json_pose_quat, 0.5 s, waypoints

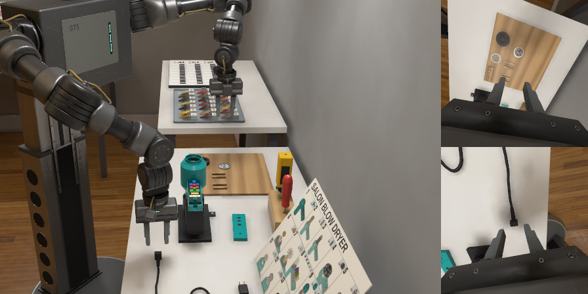R 532 -183 67, 0 0 -100, -71 -70 0, 40. L 405 343 251, 0 0 -100, 74 67 0, 38. Base. Camera 1305 -1054 900, -50 76 -43, 83 56 2
{"right": {"position": [0.532, -0.183, 0.067], "rotation": [0.000, 0.923, -0.385, -0.002], "gripper": 0.040}, "left": {"position": [0.405, 0.343, 0.251], "rotation": [0.002, -0.405, -0.914, -0.002], "gripper": 0.038}, "base": [0.000, 0.000, 0.000]}

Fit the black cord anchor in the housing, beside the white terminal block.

{"right": {"position": [0.532, -0.181, 0.029], "rotation": [-0.002, 0.907, -0.422, 0.001], "gripper": 0.030}}
